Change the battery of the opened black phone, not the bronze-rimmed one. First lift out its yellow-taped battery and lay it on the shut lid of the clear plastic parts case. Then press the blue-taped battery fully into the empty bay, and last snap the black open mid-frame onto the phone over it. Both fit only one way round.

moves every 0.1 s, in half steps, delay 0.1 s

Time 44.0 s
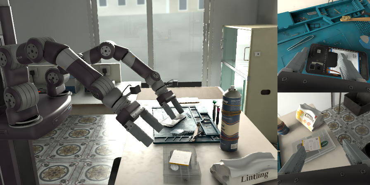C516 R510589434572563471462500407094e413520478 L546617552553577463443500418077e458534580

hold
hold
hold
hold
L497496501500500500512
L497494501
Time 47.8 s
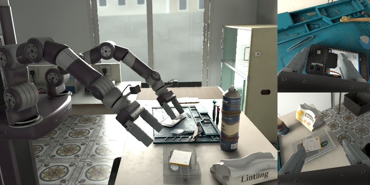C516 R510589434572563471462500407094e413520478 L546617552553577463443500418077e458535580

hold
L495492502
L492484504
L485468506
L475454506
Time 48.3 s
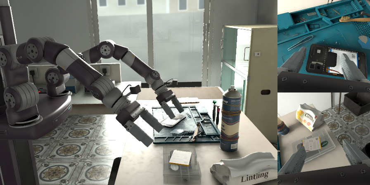C516 R510589434572563471462500407094e413520478 L545615552552577464443500418088e457533580

L454442512
L435436516
L424434519
L420442519
L429454516
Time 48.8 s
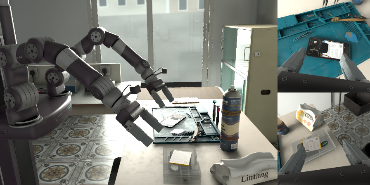C516 R510589434572563471462500407094e413520478 L531600555553576464443500418088e447517582

L445466513
L468482508
L486494504
hold
hold
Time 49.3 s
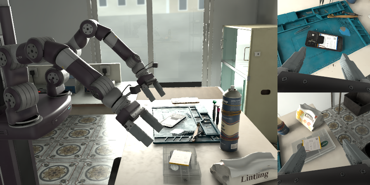C516 R510589434572563471462500407094e413520478 L521594557553577464443500418088e437507583

hold
hold
hold
hold
hold
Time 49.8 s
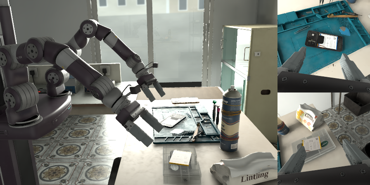C516 R510589434572563471462500407094e413520478 L521594557552577464443500418088e437507583

hold
hold
hold
hold
hold
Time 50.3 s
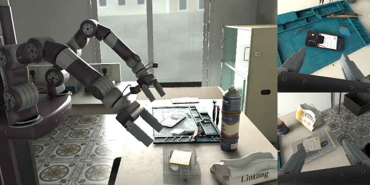C516 R510589434572563471462500407094e413520478 L521594557552577464443500418088e437507583

done
